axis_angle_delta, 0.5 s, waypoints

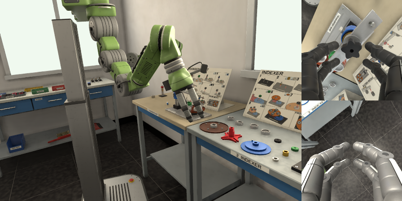R 316 -696 239, 29 -22 -93, -36 -93 10, 4, tips 18 -10 147, 18 10 147, -18 10 147, -18 -10 147. L 544 50 190, 2 -2 -100, 64 77 0, 47, tips 19 31 147, 18 -32 147, -18 -31 147, -18 31 146. Base. Camera 63 -1243 455, 20 94 -26, 97 -23 -8

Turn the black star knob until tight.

right position: 0.0 0.0 0.0; rotation: -0.23 0.16 0.96 0.7; gripper: 0.4; thumb: 0.0 0.0 0.0; index: 0.0 0.0 -0.1; middle: 0.0 0.0 -0.1; ring: 0.0 0.0 -0.1
left position: 0.1 1.0 0.0; rotation: 0.00 0.00 1.00 65.9; gripper: 4.7; thumb: 0.0 0.0 0.0; index: 0.0 0.0 0.0; middle: 0.0 0.0 0.0; ring: 0.0 0.0 0.0
base: 0.0 0.0 0.0
